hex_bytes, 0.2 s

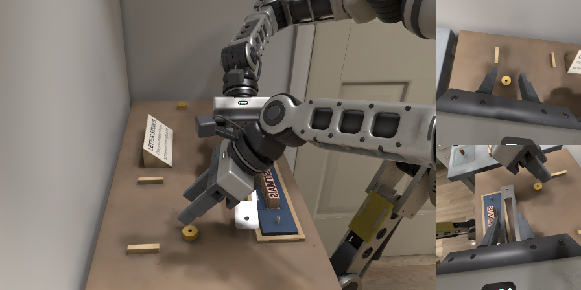R 58 394 600, 5 69 -72, -100 0 -7, 37. L -35 397 477, -65 76 5, 7 0 100, 46. Base. Camera 468, 1 51 86, 100 -2 0

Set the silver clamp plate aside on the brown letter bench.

7866717E4800800800B97800800800800800800943800800800
